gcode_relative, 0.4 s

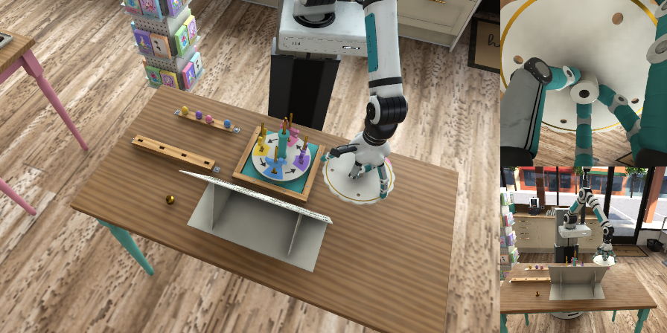R 604 162 211, 1 1 -100, -84 54 0, 25, tips 0 -20 146, 100 -32 140, 13 17 146, -12 17 145, -89 -29 145. Base. Camera 1189 -73 1061, -55 -7 -83, -13 99 -1

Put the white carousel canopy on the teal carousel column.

G91 G1 X-56.7 Y-83.9 Z45.0 A-0.4 B-0.3 C-7.7 S10.3
